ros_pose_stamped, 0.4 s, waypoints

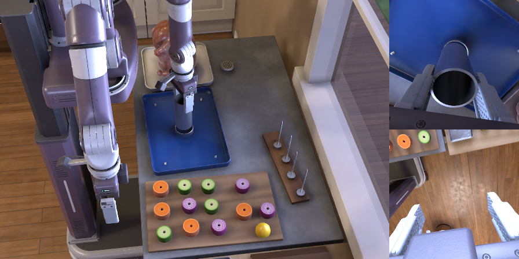R 68 -548 1168, 0 0 -100, 0 -100 0, 94. L 283 -51 951, 0 0 -100, -40 92 -1, 56. Base. Camera 182 -1234 2195, 8 65 -76, 99 -12 0
right_pose: {position: {x: 0.0681, y: -0.5476, z: 1.1683}, orientation: {x: -1.000, y: 0.000, z: 0.001, w: 0.001}}
right_gripper: {position: 0.0940}
left_pose: {position: {x: 0.2828, y: -0.0507, z: 0.9508}, orientation: {x: -0.205, y: 0.979, z: -0.003, w: 0.002}}
left_gripper: {position: 0.0559}
base: {forward: 0.0000, left: 0.0000, turn_left: 0.000}

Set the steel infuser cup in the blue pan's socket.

right_pose: {position: {x: 0.0678, y: -0.5479, z: 1.1682}, orientation: {x: -1.000, y: 0.000, z: 0.000, w: 0.001}}
left_pose: {position: {x: 0.2828, y: -0.0480, z: 0.9433}, orientation: {x: -0.205, y: 0.979, z: -0.002, w: 0.003}}
left_gripper: {position: 0.0458}
base: {forward: -0.0002, left: 0.0000, turn_left: 0.000}
